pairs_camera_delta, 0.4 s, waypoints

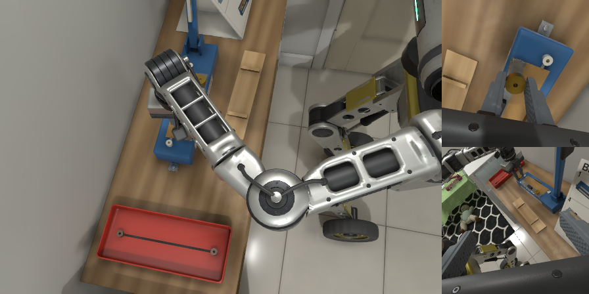R 166 -560 700, -38 90 22, -75 -44 49, 110. L -79 -50 834, 7 38 92, -100 -3 8, 25. Base. Camera 847, -6 -38 -92

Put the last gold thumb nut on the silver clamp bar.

L: position x=+3 y=-4 z=+19 rotation rx=-0.7 ry=-5.2 rz=-13.1 grip=-4 | base forward=+0 left=+0 turn_left=+0.0
